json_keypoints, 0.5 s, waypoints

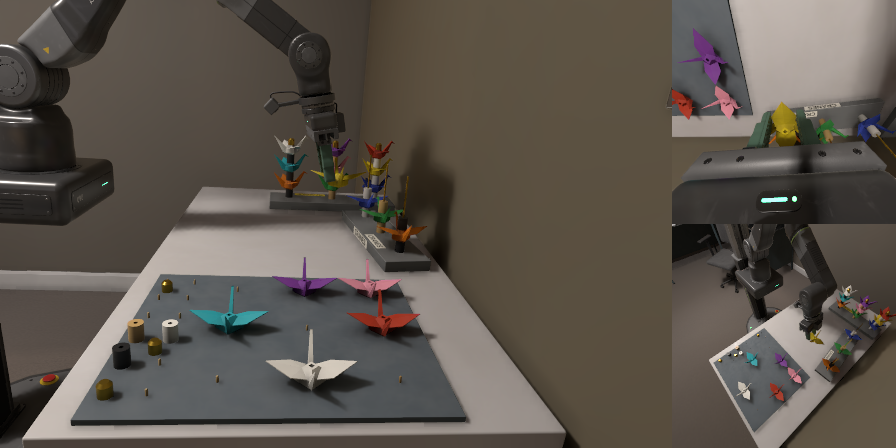R 663 -100 188, 21 2 -98, -11 99 -1, 35. Base. Camera 598 -1026 381, 9 95 -31, 99 -7 7
{"arm": {"points": [638.8, -102.0, 305.9, 666.5, -127.4, 188.6, 660.5, -72.8, 188.2]}, "base": [0.0, 0.0, 0.000]}

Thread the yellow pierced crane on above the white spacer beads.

{"arm": {"points": [714.2, 80.5, 349.2, 742.6, 57.2, 231.7, 734.2, 111.3, 231.7]}, "base": [-0.1, -0.1, 0.000]}
